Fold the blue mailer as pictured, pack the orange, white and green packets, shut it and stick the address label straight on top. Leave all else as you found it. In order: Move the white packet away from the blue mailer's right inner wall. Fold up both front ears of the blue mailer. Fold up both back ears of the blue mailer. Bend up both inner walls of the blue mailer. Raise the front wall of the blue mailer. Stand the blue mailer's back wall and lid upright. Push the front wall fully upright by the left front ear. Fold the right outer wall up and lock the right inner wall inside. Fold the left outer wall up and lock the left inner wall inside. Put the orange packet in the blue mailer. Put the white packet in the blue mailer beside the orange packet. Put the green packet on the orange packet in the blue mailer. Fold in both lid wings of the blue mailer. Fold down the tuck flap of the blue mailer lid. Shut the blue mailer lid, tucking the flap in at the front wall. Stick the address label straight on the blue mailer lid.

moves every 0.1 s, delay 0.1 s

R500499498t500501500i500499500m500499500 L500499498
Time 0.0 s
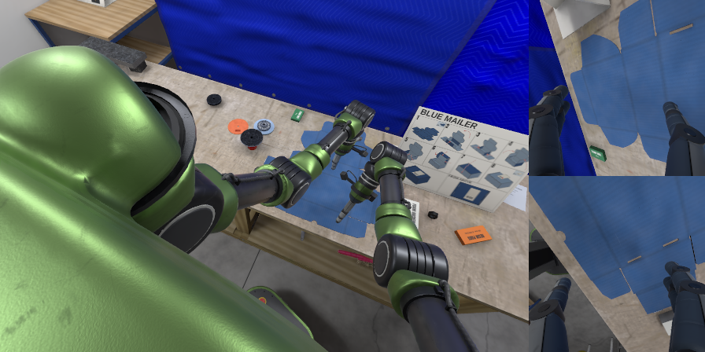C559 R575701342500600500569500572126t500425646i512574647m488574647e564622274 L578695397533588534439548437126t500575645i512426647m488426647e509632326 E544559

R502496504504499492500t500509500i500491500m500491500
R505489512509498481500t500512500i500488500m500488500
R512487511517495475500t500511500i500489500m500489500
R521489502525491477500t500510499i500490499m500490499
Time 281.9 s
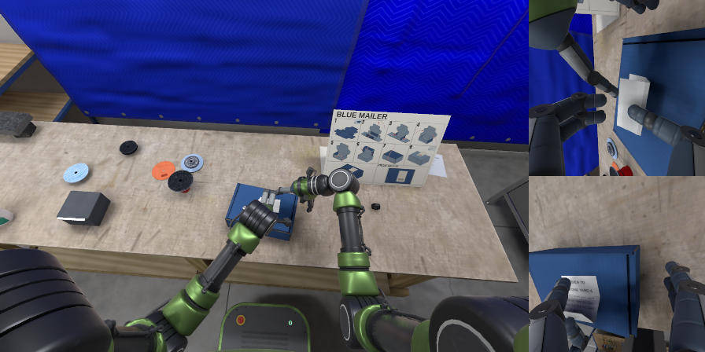C557 R522699352471595512593531480126t500425646i512574647m488574647e553656256 L502689346519557580487582445026t500522630i512479631m488479630e439657246 E503557

Lt500500499
hold
L500499498
L500499496
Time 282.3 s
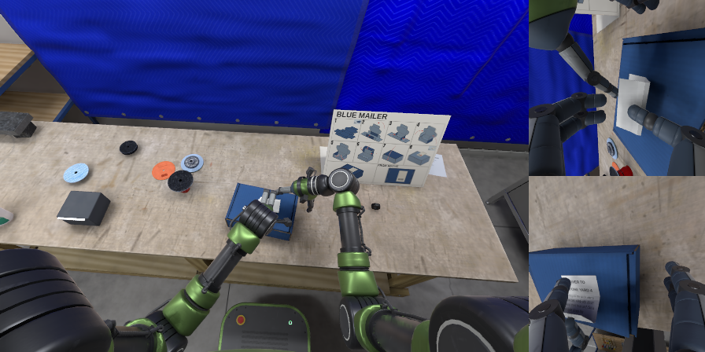C557 R522699352471595512593531480126t500425646i512574647m488574647e553657256 L502689346519556580487583445025t500522629i512479631m488479630e439657246 E503557

hold
hold
L499499498
Lt500500501
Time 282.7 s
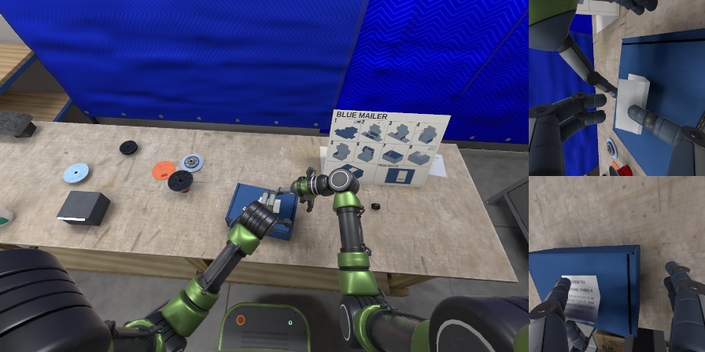C557 R522699352471595512593531480126t500425646i512574647m488574647e553657256 L502689346519556580487583445026t500522629i512479631m488479630e439657245 E503557

hold
hold
R508496498 L499499495
R517493498 L498499491
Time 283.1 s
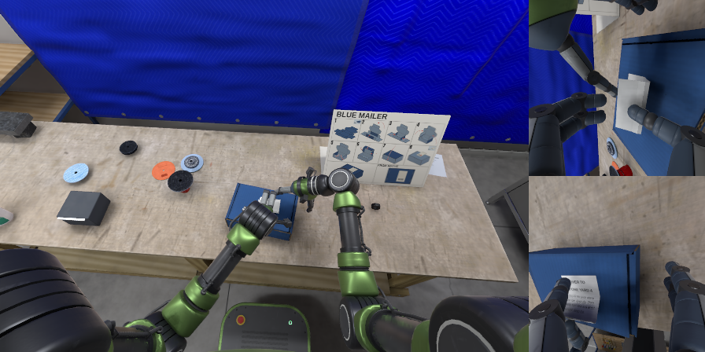C557 R523699352471595512593531480126t500425646i512574647m488574647e553657256 L502689345519557580487583445026t500522630i512479631m488479630e439657245 E503557

R524490497 L497499487
R527490497 L497499485
R528489497 L497500485
R529489498 L496500485
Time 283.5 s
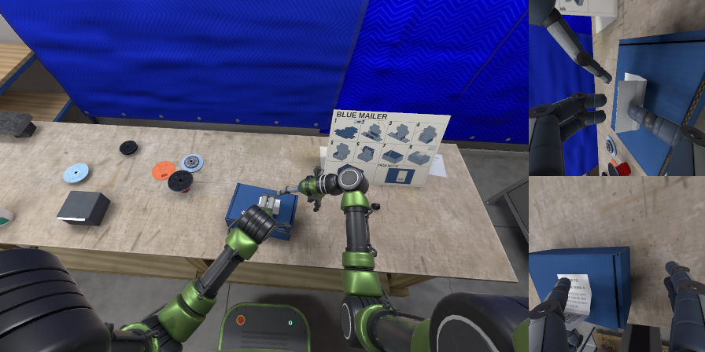C557 R529697352471595512593531480126t500425646i512574647m488574647e553657255 L502689342520556580487583445026t500522630i512479631m488479630e437657244 E503557

R529489498 L497497488
R527490498 L498494492
R520492498 L499494495
L499496497
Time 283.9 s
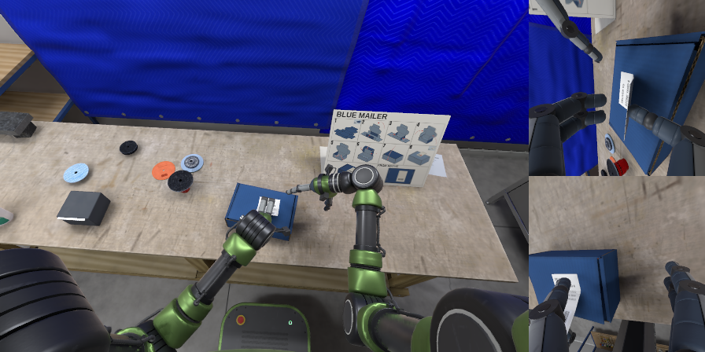C557 R538694351471595512593531480126t500425646i512574647m488574647e555656256 L501688339520556580487583445026t500522630i512479631m488479630e435657241 E503557

hold
Lt500500499
hold
hold
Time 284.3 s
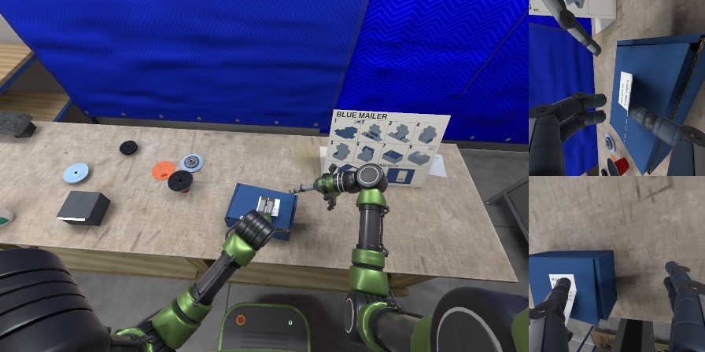C557 R540693351471595512593531480126t500425646i512574647m488574647e555656257 L501687339519556580487583445026t500522629i512479631m488479630e434657241 E503557

hold
hold
R489507484500501500500 L500501501i500505499m500504500
R478515470 L501503503i500505500
R474521462 L501506504i500505500m500504501
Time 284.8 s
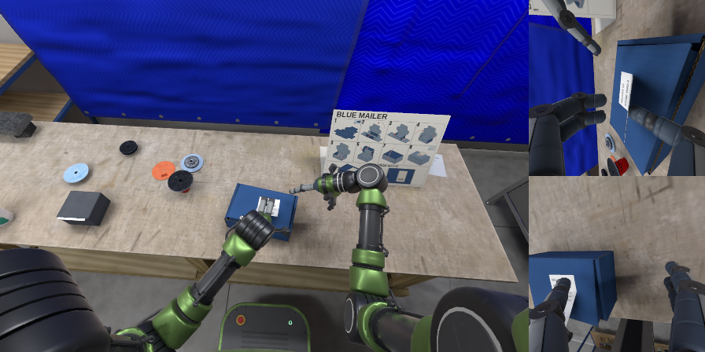C557 R539694350472595512593531479126t500425646i512574647m488574647e554657253 L501688339519557580487582445024t500522629i512481631m488481630e434657241 E503557

R476522465500501500500 L501507504i500505500m500504500
R485520476 L501507504i500505500m500505500
R492519486 L501506505i500505500m500505500
R497517494 L501506504i500505500m500505500
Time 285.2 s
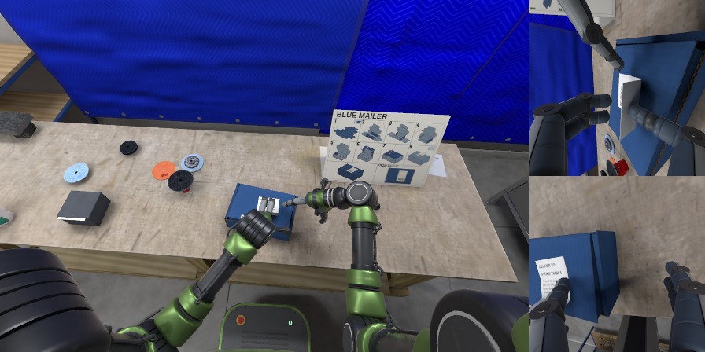C557 R532700340472595513593530478126t500425646i512574647m488574647e553657244 L501690341519556580487583445018t500522629i512487631m488486630e436657243 E503557

R499516497 L501505503i500505500m500505500
R499515498 Li500505500m500505500
R499514498 Li500505500m500505500
R499512498 Li500504500m500505500
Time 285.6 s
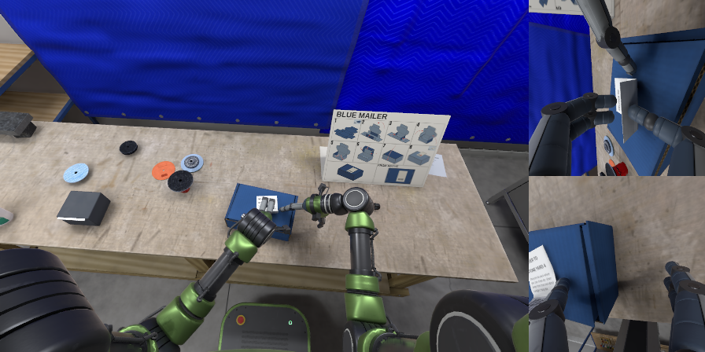C557 R531705339471595512593531478126t500424645i512574647m488574647e552657243 L501691342519557580487582445014t500522629i512492631m488491631e436657242 E503557

R500511498 Lt500498500i500501499m500501499
R500508499 Lt500495498i500502498m500502498
Rt500504502 Lt500498501i500501500m500501500
Rt500506503 Lt500496501
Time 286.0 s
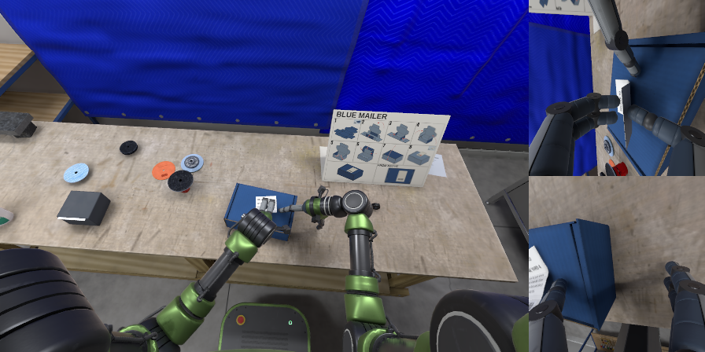C557 R531708339470595513592532478126t500420643i512574647m488574647e552657243 L501691342519556580487583445008t500520629i512495630m488495630e436657243 E503557

Rt500508504 Lt500497501m500501501
Rt500510504 Lt500495500
Rt500511504 Lt500495500
R500504499t500511505 Lt500495500
